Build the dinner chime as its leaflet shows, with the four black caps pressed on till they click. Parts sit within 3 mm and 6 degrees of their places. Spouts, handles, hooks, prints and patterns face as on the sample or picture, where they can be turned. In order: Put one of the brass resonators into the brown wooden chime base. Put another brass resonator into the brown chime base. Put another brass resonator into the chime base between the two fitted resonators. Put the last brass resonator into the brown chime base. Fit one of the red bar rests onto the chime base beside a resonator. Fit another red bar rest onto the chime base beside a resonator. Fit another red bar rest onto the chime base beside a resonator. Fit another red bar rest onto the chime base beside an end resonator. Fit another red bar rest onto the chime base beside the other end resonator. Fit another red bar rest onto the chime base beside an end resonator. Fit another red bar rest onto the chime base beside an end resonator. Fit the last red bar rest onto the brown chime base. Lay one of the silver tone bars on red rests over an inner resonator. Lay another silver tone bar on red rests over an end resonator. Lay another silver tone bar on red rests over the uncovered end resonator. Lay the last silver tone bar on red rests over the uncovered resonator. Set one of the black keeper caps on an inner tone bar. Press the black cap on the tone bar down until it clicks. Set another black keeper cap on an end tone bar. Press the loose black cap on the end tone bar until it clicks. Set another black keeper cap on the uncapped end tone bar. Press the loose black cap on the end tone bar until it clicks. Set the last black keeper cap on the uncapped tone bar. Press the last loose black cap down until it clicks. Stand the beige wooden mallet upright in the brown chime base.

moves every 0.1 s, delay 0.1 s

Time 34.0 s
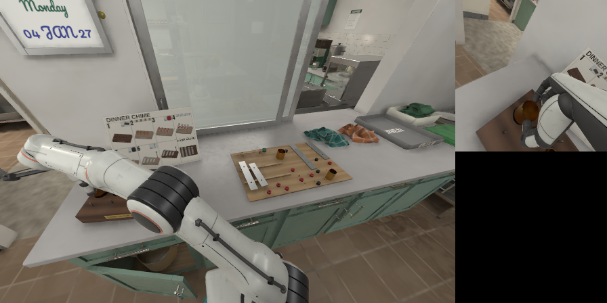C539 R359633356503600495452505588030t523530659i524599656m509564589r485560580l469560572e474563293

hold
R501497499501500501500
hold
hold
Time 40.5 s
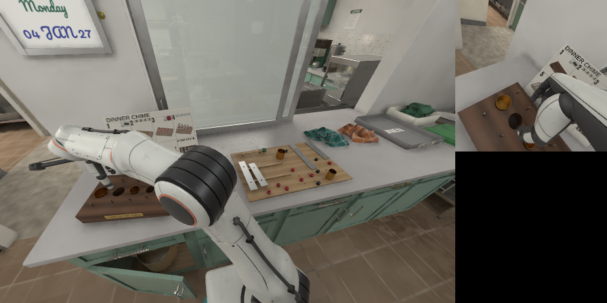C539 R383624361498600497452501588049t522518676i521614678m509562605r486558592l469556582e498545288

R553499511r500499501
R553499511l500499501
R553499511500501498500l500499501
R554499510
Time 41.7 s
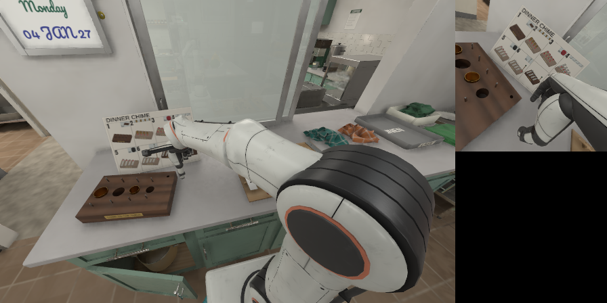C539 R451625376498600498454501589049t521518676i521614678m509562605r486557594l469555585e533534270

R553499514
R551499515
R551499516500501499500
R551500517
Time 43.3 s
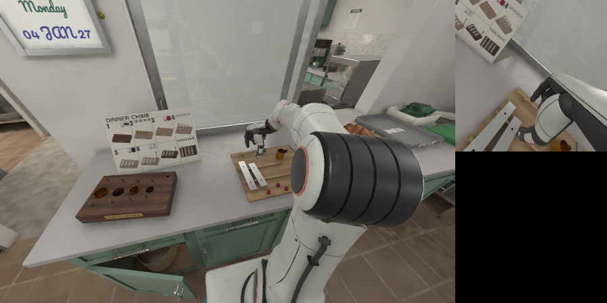C539 R540625411499600500457500590049t521518676i521614678m509562605r486557594l469555585e538537288

R549499521
R548500520
R549502521501501499500
R549505521
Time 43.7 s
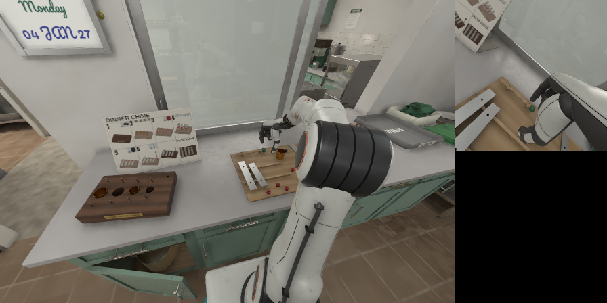C539 R561625421499600500458500591049t521518676i521614678m509562605r486557594l469555585e546541301

R546511520
R541518518
R529523512
R516524506
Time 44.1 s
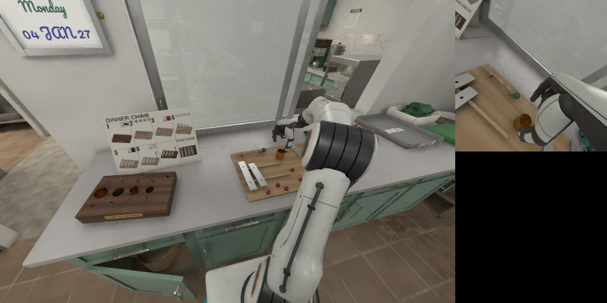C539 R580632430499600500458500591049t521518676i521614678m509562605r486557594l469555585e555549312

R506517502
R500509499
R498502498
hold
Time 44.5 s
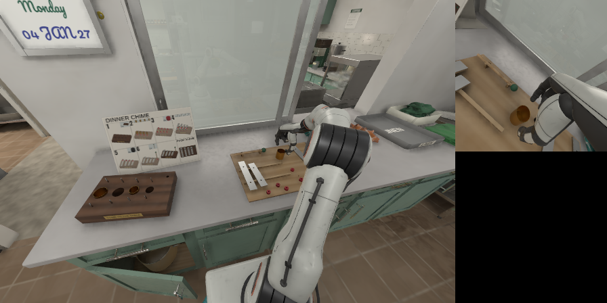C539 R583639431499600500458500591049t521518676i521614678m509562605r486557594l469555585e557550314

R499499499
hold
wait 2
R498499499
R497499498
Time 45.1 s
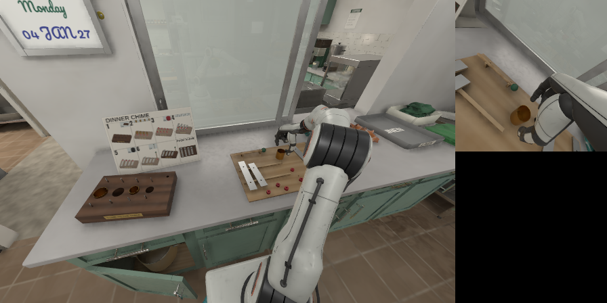C539 R583639431500600501458499591049t521518676i521614678m509562605r486557594l469555585e556550314

hold
hold
hold
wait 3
R500504499500501500500t501504498i500495494
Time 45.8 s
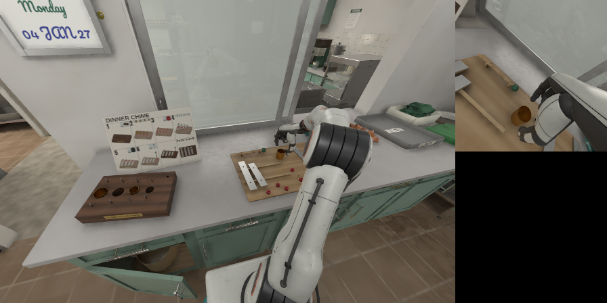C539 R583639431500600501458499591049t521518676i521614678m509562605r486557594l469555585e556550313

R499511499t500506495
R499516499t500505494i500494491
R499516498501500500500t499503494i500496491
R500513498t500499500i501496491
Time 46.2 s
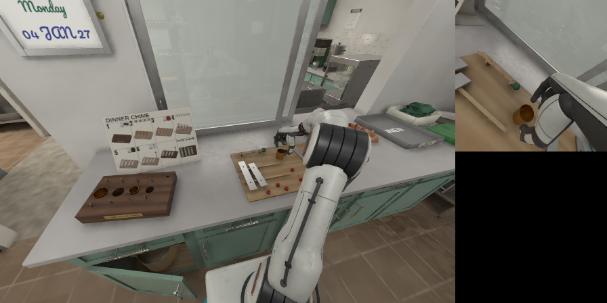C539 R583644431500600500459499591039t521524671i521607670m509562605r486557594l469555585e557551314

R500508498t500496505i501496491
R500503499t501500501i502496492
Rt501506491i501496495
Rt501508487i501496498
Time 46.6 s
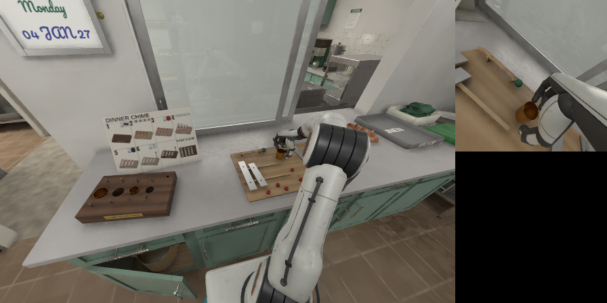C539 R583648431500600501459499591038t522523672i523601658m509562605r486557594l469555585e557551315

Rt500505488i500496499
Rt501503491i501494500
Rt501503494i501495500
Rt501503498i500499500
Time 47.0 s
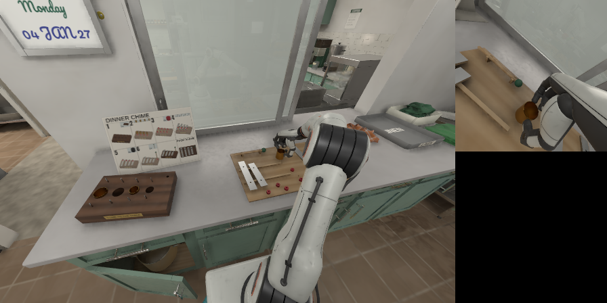C539 R583648431500600501459499591027t523530657i524596657m509562605r486557594l469555585e557551315

Rt499501503i500499499m500500499r500500499l501500499
Rt499504503i500497498m500500496r500501496l501501497
Rt499505501i501494497m500499495r500500496l501501496
Rt500506500m500500495r500500496l501501496
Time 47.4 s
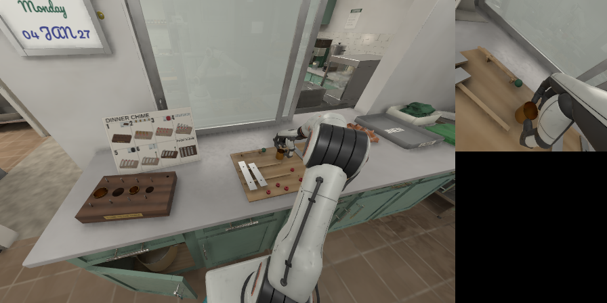C539 R583647431500600501459499591026t522531659i524596656m509562603r486557592l470556583e557551315

Rt501506497i501494498m500500495r500500496l501501496
Rm500500496r500500496
Ri501495499m500500496r500501496l500501497
R499498499m500500496r500501496l500501497
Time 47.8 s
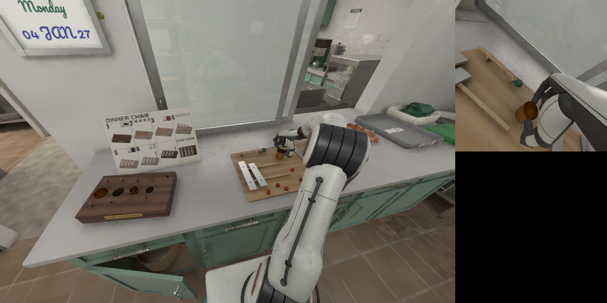C539 R583648431500600501459499591025t522532658i524595656m509561597r486557587l470557578e557551315

R499495499
R499492499m500500496r499501496l500501497
R499488498
R493485496m500501497r499501497l500501497
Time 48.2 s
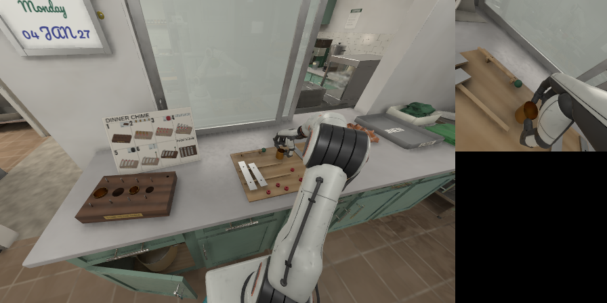C539 R582646431500600501459499591025t523532658i524595656m509562592r486558582l470558574e557551314

R481480492500500500500
R468477488500501500500m500502498r500502498
R460474485500503500500
R456473484499504500500
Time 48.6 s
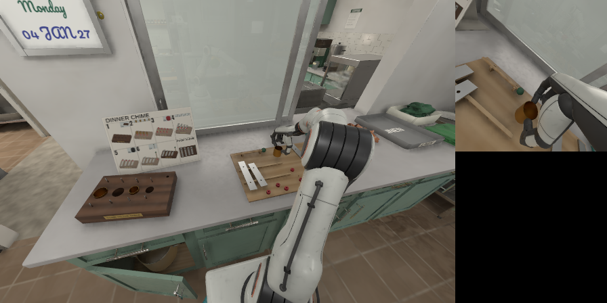C539 R572638427499600502461498592026t523532658i524595656m509563589r486560580l469559572e549544306

R455473484499505500500
R456475483500505500500
R456475483500505500500
R454476483499506501500
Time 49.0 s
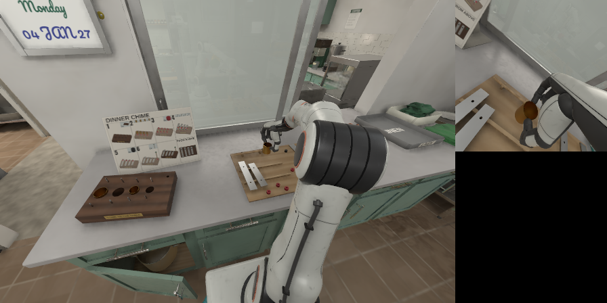C539 R553627420500600502468498595026t523532658i524595656m509564589r486560579l469559572e540538292

R453479483499506501500
R453482483499505500500
R453484483500505500500
R452487482500506500500
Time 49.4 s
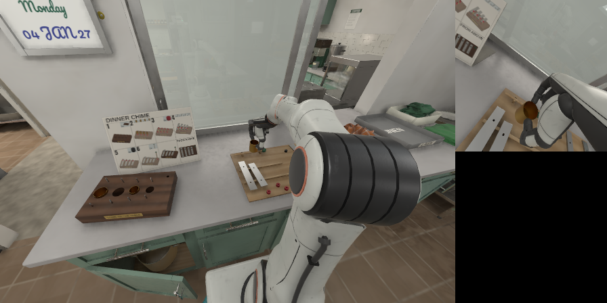C539 R532618413500600501477499597026t523532658i524595656m509564589r486560579l469559572e534535279

R450490481499506501500
R450492482499505501500
R450495482499505501500
R450497481500506501500
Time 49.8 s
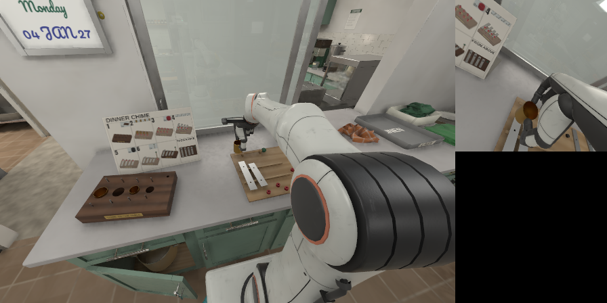C539 R511614405500600501486499599026t523532658i524595656m509564589r486560579l469559572e533534271

R450499481500506501500
R451499482499506500500
R450499482499506500500
R451500482499506501500
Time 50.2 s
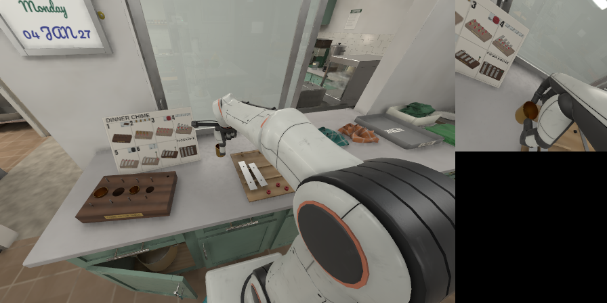C539 R488614397501600502495498600026t523532658i524595656m509564589r486560579l469559572e533534269

R451500482499506501500
R451499482500505501500
R451499482500505501500
R452499482499505501500
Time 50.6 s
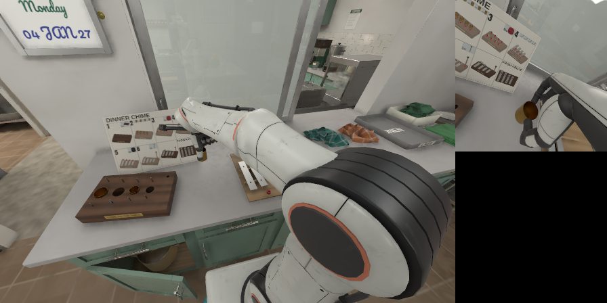C539 R466614389500600502504498600026t523532658i524595656m509564589r486560579l469559572e530534273

R450501482499506500500
R451501482499506500500
R451502482499505501500
R452503482499505501500
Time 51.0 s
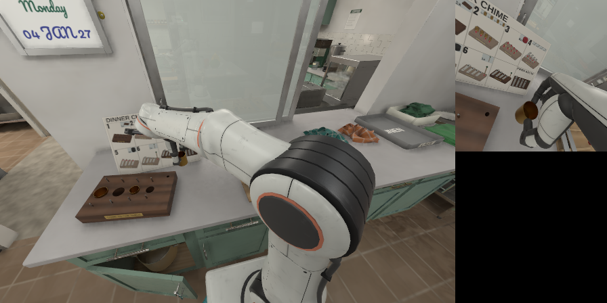C539 R444614381500600502514498599026t523532658i524595656m509564589r486560579l469559572e520536280

R452505482500506501500
R452506482500505500500
R453507482499505500500
R453509483499506501500
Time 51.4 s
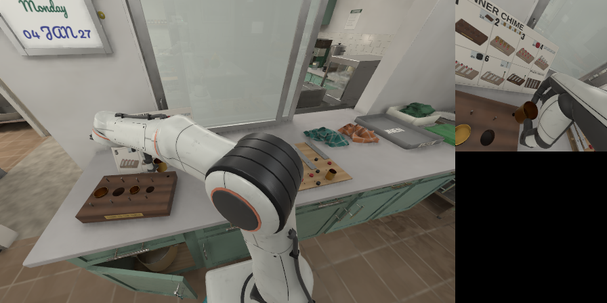C539 R422617373501600502523498597026t523532658i524595656m509564589r486560579l469559572e505541286

R453511483500506501500
R453512482500505501500
R453513482500505501500
R455514483500505501500
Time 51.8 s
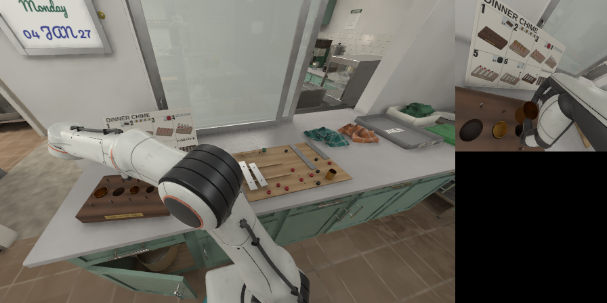C539 R401622365500600502532498595026t523532658i524595656m509564589r486560579l469559572e487551289

R455516483499503501500t502505498r499501500
R459516485499502501500
R467516488
R479513492
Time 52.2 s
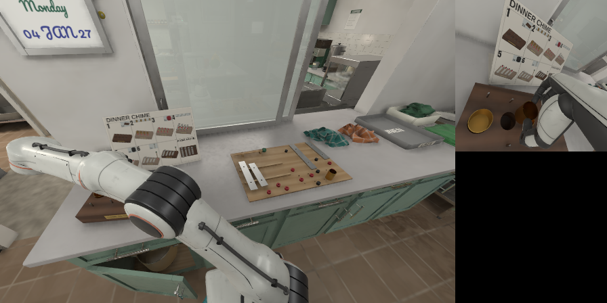C539 R382630358501600501537499593026t524532657i524595656m509564589r485561580l469559572e471565291

R491509496500499501500
R499504499
hold
hold
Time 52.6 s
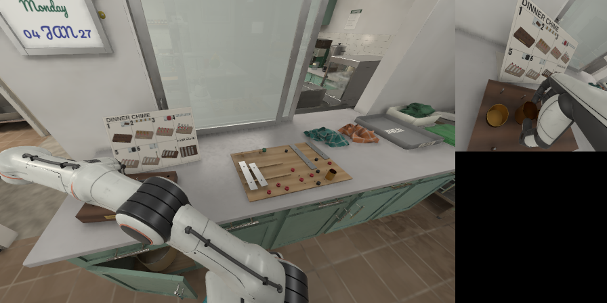C539 R377634357500600501537499593026t524532657i524595656m509564589r485561580l469559572e468568291

hold
hold
R502498500
R504498500
hold
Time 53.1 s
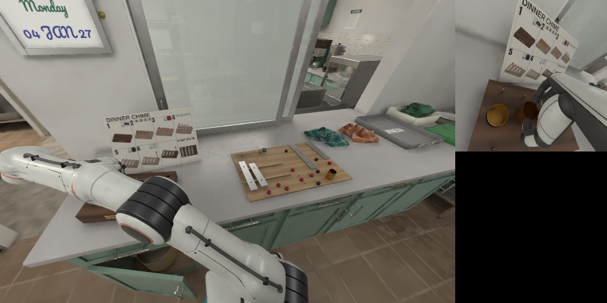C539 R378634357500600501536499593026t524532657i524595656m509564589r485561580l469559572e469567291

hold
R501499500
hold
hold
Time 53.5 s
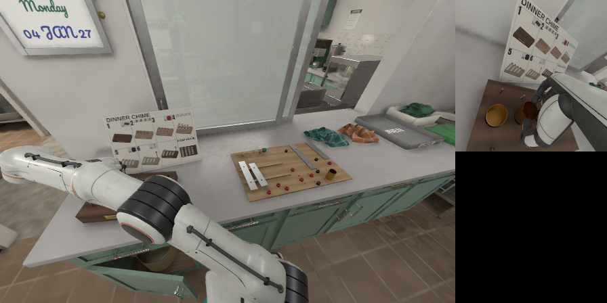C539 R378634357500600501536499593026t524532657i524595656m509564589r485561580l469559572e469567291

Rt499505499
hold
hold
hold
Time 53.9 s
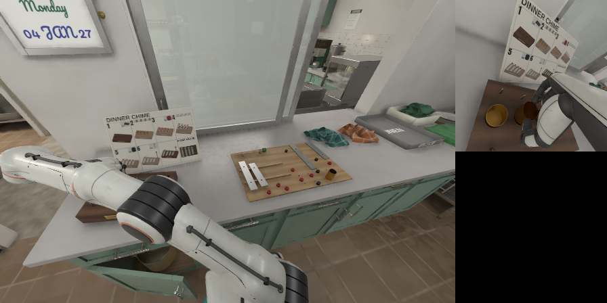C539 R378634357500600501536499593026t523532657i524595656m509564589r485561580l469559572e469567291

hold
hold
R502499499501500500500
R504500498502500501500
R504500498
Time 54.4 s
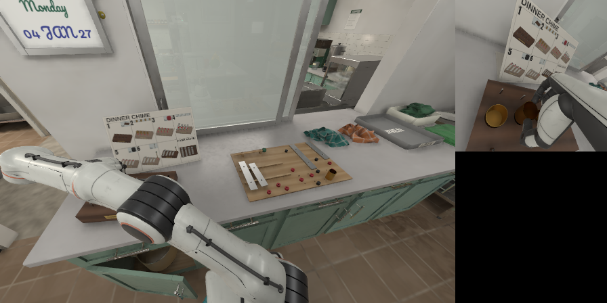C539 R378634357500600502536498593026t523532657i524595656m509564589r485561580l469559572e470566290

R503500499
R502501500500500501500
R503502500
R503502500
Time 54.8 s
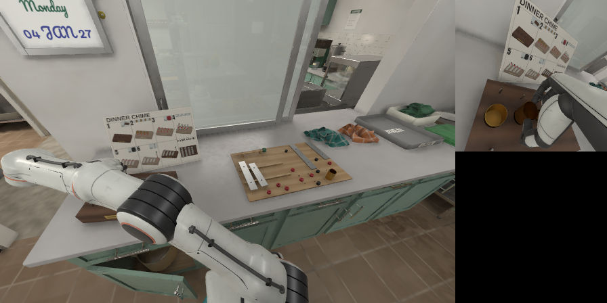C539 R379635357498600503536498593026t523532657i524595656m509564589r485561580l469559572e471565290

R501503500
R501504499
R501504499
R501504499
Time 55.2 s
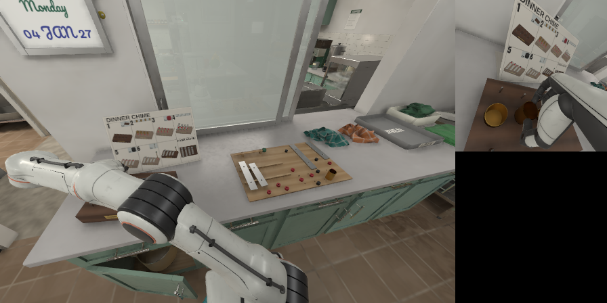C539 R379637357498600503536498593026t523532657i524595656m509564589r485561580l469559572e471565290

R502504499
R502504499
R501503500
R501504500
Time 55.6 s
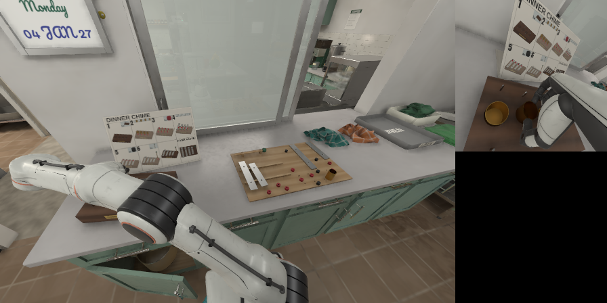C539 R379639357498600503537498593026t523532657i524595656m509564589r485561580l469559572e470565290

R501504499
R502504499
R502504499
R501504500
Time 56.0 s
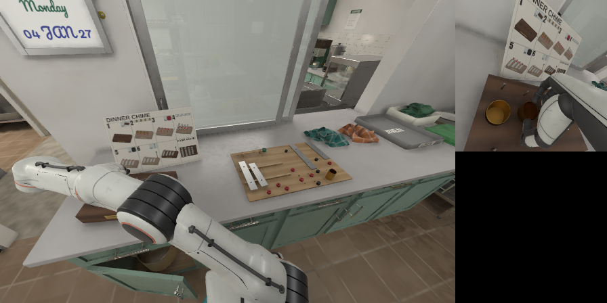C539 R379642357498600503536498593026t523532657i524595656m509564589r485561580l469559572e470565290

R501504500
R501504499
R502503499
R502503499
